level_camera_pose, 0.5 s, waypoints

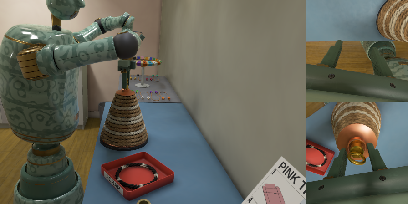R -111 313 1210, 1 100 1, 15 -1 99, 42. L -134 243 1442, 1 100 0, -15 0 -99, 58. Base. Camera 598, 2 31 95, 100 -6 0
R472578552501600501515499599042 L466561611501600500485500401058 B500500500

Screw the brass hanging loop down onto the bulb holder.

R472578553500600501423500564042
